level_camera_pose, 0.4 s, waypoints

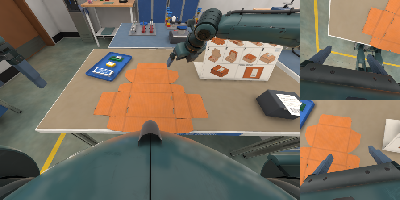R 146 284 463, -11 86 50, 94 -7 32, 110. L -352 188 206, 0 100 0, 100 0 0, 110. Base. Head 0 52. Camera 1241, 0 79 62, 100 0 0
R537571366489586550594493532110 L412547301500600500600500500110 B500500500 E500500

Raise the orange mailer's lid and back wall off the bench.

R550581353500599517600501497110 L411548302504600502600496505110
